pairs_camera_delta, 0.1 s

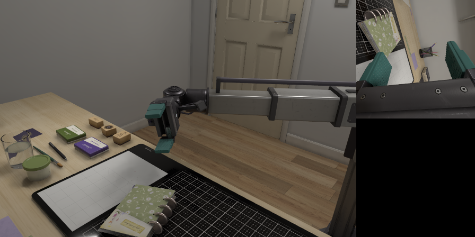R -50 35 716, -21 51 -84, -18 -86 -47, 94. Base. Camera 468, 1 -91 -42

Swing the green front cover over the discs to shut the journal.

done
